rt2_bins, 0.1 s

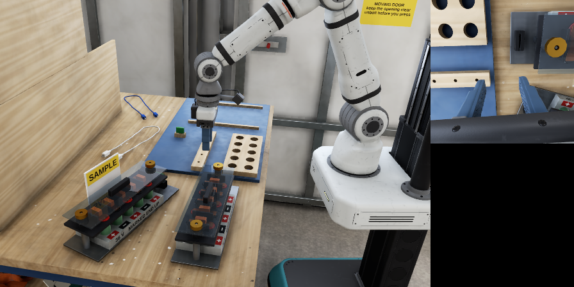R 532 54 136, 0 0 -100, 14 99 0, 46. Camera 550 1066 667, -4 -88 -47, -100 3 2

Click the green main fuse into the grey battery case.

0 132 118 127 128 128 142 148
